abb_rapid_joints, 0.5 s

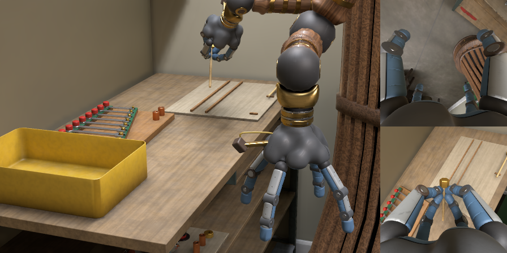R joints 3 -47 23 140 -29 -84 -130, 153 -583 220, -6 -73 -68, -41 64 -65, 9, tips 0 -14 179, 15 2 179, 1 15 178, -13 -1 178. L joints -69 37 113 113 -34 -96 64, 477 328 105, 0 0 -100, 44 -90 0, 195, tips 0 110 179, 110 0 179, 0 -110 179, -110 0 179. Torso joints 590. Base. Camera 1157 1236 653, -43 -85 -32, -89 46 -2
T_ROB_R: MoveAbsJ [3.2,-47.4,22.8,140.4,-29.1,-83.9,-129.9], vmax, fine, tool0;
T_ROB_R: g_MoveTo 9.4;
T_ROB_R: Set_thumb [0.0,-13.8,179.3];
T_ROB_R: Set_index [15.4,2.1,178.8];
T_ROB_R: Set_middle [1.4,15.2,178.4];
T_ROB_R: Set_ring [-13.1,-1.1,178.0];
T_ROB_L: MoveAbsJ [-69.5,36.5,112.9,113.2,-33.5,-96.2,64.0], vmax, fine, tool0;
T_ROB_L: g_MoveTo 195.4;
T_ROB_L: Set_thumb [0.0,109.7,178.8];
T_ROB_L: Set_index [109.8,0.0,178.8];
T_ROB_L: Set_middle [0.0,-109.8,178.8];
T_ROB_L: Set_ring [-109.8,0.0,178.8];
Set_torso [590.4];
Set_base [0.0,0.0,0.0];

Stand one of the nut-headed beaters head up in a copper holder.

T_ROB_R: MoveAbsJ [-4.5,-42.4,15.7,129.5,-54.4,-80.5,-125.6], vmax, fine, tool0;
T_ROB_R: g_MoveTo 0.0;
T_ROB_R: Set_thumb [0.0,-5.6,175.1];
T_ROB_R: Set_index [6.4,-5.8,173.9];
T_ROB_R: Set_middle [-4.4,6.2,173.4];
T_ROB_R: Set_ring [-6.9,4.8,174.9];
T_ROB_L: MoveAbsJ [-69.5,36.6,112.9,113.2,-33.5,-96.2,64.0], vmax, fine, tool0;
Set_base [0.0,-0.1,0.0];
